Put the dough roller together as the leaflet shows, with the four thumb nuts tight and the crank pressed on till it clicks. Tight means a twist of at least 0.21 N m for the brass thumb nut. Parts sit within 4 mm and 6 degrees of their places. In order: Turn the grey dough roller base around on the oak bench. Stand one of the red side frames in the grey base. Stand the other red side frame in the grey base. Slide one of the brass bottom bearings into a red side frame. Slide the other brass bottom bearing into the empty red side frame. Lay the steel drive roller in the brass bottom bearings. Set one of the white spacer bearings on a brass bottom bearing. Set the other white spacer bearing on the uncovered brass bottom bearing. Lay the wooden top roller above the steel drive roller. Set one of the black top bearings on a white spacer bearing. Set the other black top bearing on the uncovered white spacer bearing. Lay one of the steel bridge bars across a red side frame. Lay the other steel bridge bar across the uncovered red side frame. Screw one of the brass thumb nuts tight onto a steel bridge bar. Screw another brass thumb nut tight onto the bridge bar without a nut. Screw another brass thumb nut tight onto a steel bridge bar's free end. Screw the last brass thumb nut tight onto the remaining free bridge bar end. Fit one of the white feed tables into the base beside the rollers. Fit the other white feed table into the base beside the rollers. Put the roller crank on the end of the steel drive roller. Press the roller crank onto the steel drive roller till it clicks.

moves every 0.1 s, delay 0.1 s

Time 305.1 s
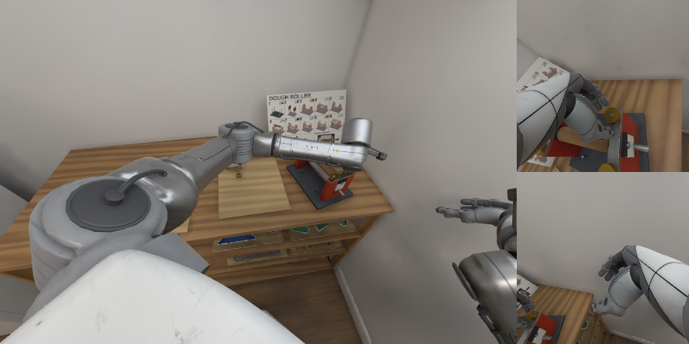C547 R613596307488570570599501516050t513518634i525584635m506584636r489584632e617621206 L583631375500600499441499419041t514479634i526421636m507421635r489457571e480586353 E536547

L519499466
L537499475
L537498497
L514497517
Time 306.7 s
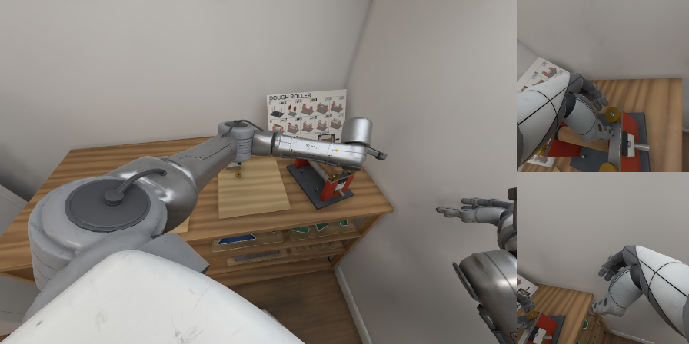C547 R613596307488570570599501516050t513518634i525584635m506584636r489584632e617621207 L583631375499600499441499420041t514479634i526421636m507421635r489457571e480585353 E536547

L520499466
L537499475
L536499497
L512499519
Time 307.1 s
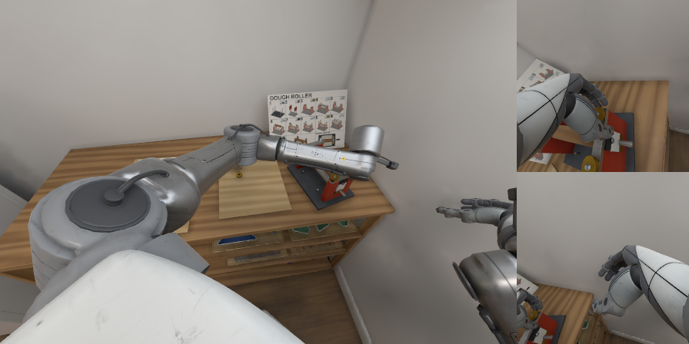C547 R614596307488571570599501516050t513518634i525584635m506584636r489584632e617621206 L590631366499600499440499420042t514478634i526420636m507420635r489457571e483586351 E536547

L479498533e483494509
L461499523e466498512
L463499501e469503508
L488499477e493507499
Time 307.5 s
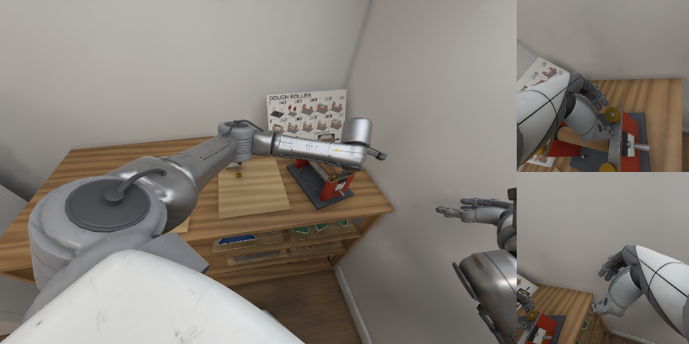C547 R613596307488570570599501516050t513518634i525584635m506584636r489584632e618621206 L582631374500600499440499420041t514478634i526421636m507421635r489457571e477585353 E536547

L520499466e524505491
L538499475e539499488
L536499497
L511499519
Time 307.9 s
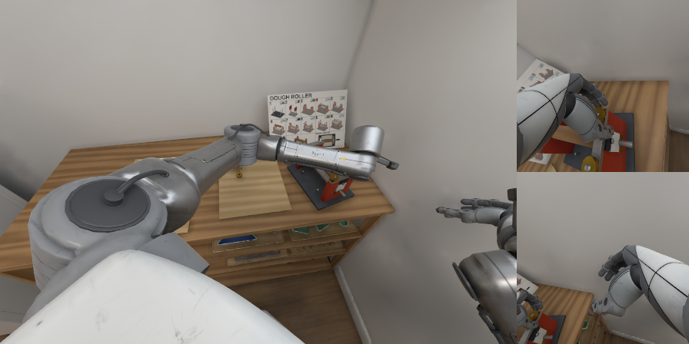C547 R614597307488571570599501516050t513518634i525584635m506584636r489584632e617621206 L590632366499600499440499420041t514478634i526420636m507420635r489457571e484586351 E536547

L479498532
L466499529
L476499518
hold
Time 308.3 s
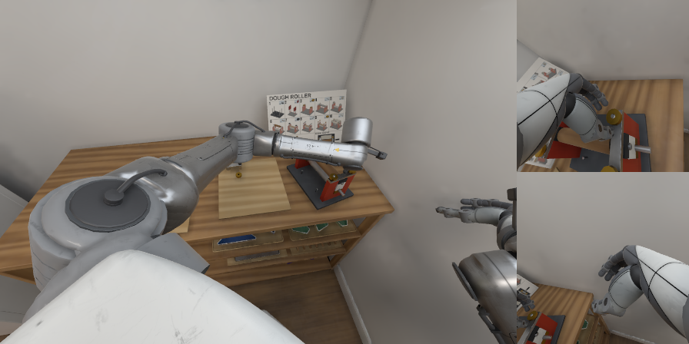C547 R613596307488570570599501516050t513518634i525584635m506584636r489584632e617621207 L584631377499600499440499420041t514479634i526421636m507421635r489457571e481585353 E536547

hold
hold
hold
L489498488
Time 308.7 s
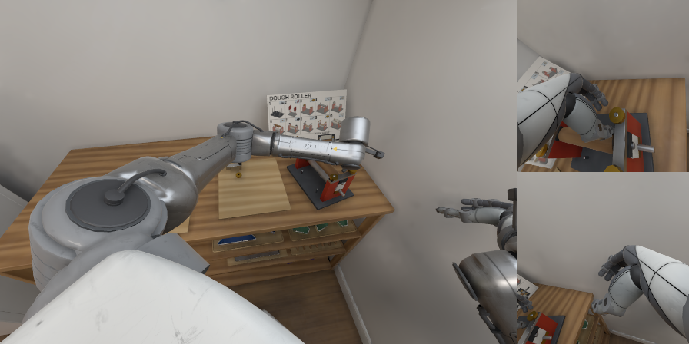C547 R613597307488570570599501516050t513518634i525584635m506584636r489584632e617621206 L584631377499600499440499420040t514478634i526421636m507421635r489457571e479585353 E536547

L485499476e489505501
L503499468e509504496
L528499469e533500490
L538499486
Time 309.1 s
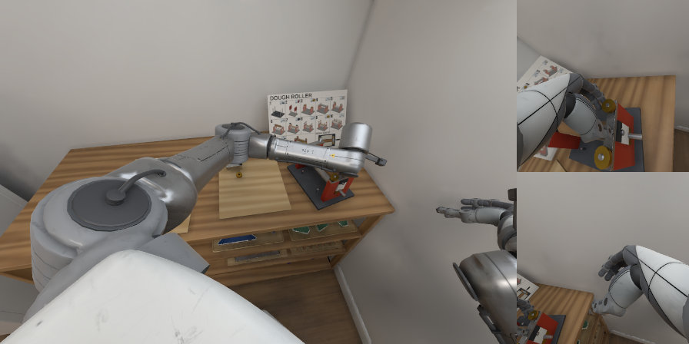C547 R614596306488571570599501516050t513518634i525584635m506584636r489584632e618621206 L587631367500600500441499419044t514478634i526417636m507417636r489457571e483586351 E536547

L527499509
L496499528m500502500
L468499531
L460499512
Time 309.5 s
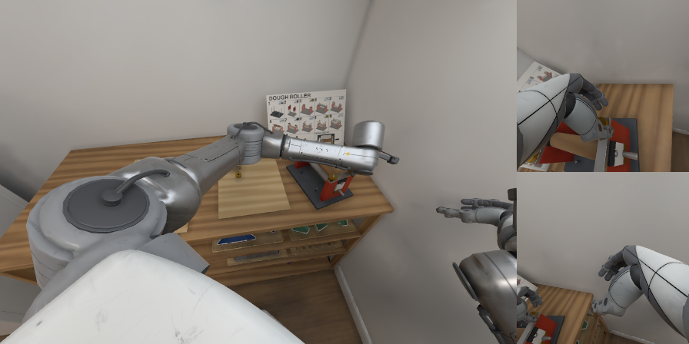C547 R613597307488570570599501516050t513518634i525584635m506584636r489584632e616621207 L589631373499600499440498420044t513481635i526421636m507421635r489457571e485585352 E536547

L472498489t501496499e478503505
L504500470e508504496
L531499468e533502489
L539499485e539498488
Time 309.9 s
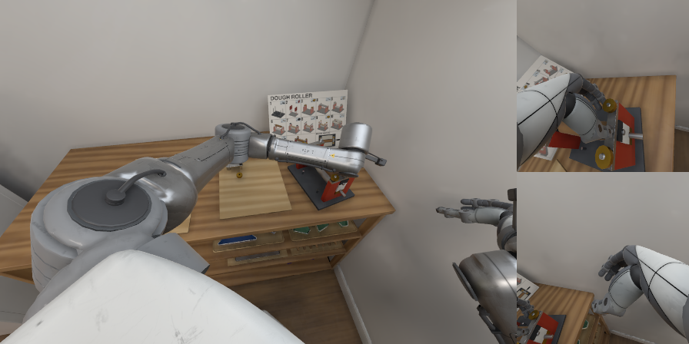C547 R614596306488571570599501516050t513518634i525584635m506584636r489584632e618621206 L585631368500600499441500419043t514477634i525415636m507421635r489457571e479586353 E536547

L527499508e526494493
L495498527e497494504
L468498531e472497511
L460499513e466502510
